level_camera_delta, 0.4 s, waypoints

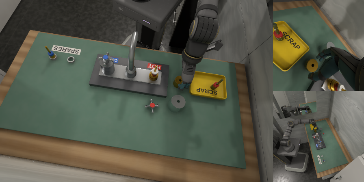R 211 541 289, 5 94 34, -14 34 -93, 51, tips 13 7 104, 20 71 105, 5 71 105. Base. Camera 616, 5 92 39, 100 -5 0

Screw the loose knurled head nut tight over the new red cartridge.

R501541500t500500500i500500500m500500500 B500500500
